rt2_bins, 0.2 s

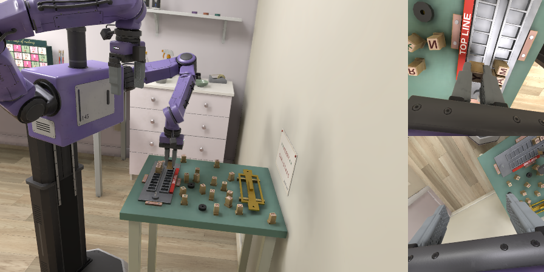R 391 -163 453, 0 0 -100, 0 100 0, 94. L 370 155 72, -1 0 -100, -94 -35 1, 18. Base. Camera 906 -857 666, -34 86 -38, 91 40 10

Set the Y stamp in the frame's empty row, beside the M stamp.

0 128 128 128 128 128 128 0 128 129 116 128 128 128 255 128 128 128
